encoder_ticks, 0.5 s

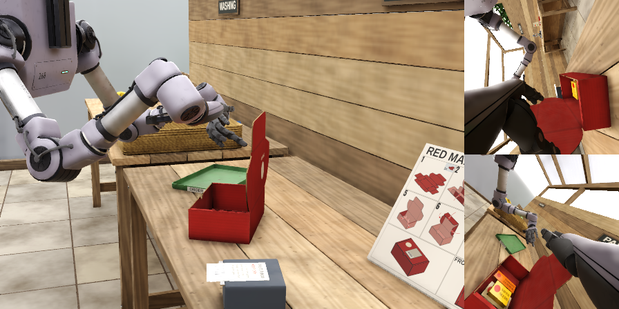R joints 36 20 96 88 -100 -59, 553 -177 262, 14 48 -87, -6 88 48, 29, tips 55 104 74, 30 143 97, 5 153 102, -20 144 98, -44 121 87. L joints 13 25 106 94 -72 -120, 548 177 189, 75 -51 -41, 46 86 -22, 90, tips 15 4 124, 25 -100 126, 5 -102 125, -16 -102 122, -39 -98 105. Torso joints 444. Base. Camera 837 -1385 523, -18 96 -23, 98 19 1
2462,2272,3135,3054,908,1381,29,55,104,74,30,143,97,5,153,102,-20,144,98,-44,121,87,2201,2335,3255,3121,1225,684,90,15,4,124,25,-100,126,5,-102,125,-16,-102,122,-39,-98,105,444,0,0,2048

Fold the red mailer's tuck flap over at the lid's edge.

2618,2099,2862,2928,922,1319,29,55,104,74,31,142,98,5,154,102,-20,144,97,-44,124,84,2200,2336,3255,3122,1225,684,60,15,-10,124,24,-86,125,5,-86,125,-14,-82,122,-36,-84,110,444,0,0,2048
